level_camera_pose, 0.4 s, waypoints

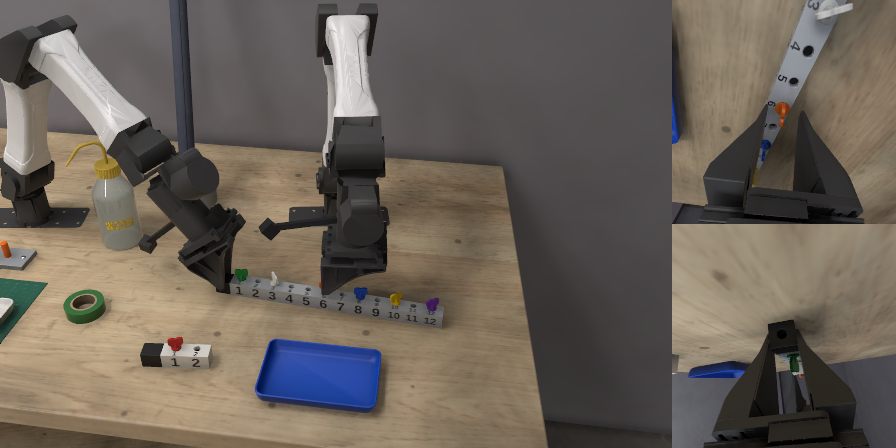R -185 690 833, 60 79 -14, 22 0 98, 25. L -8 666 799, 0 100 -1, 4 1 100, 32. Camera 710, 1 57 82, 100 -1 0
R454673458560579486522500598025 L498666450500600499504501600032

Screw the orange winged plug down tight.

R454673458560579487521501598014 L498666450500600499524501597000
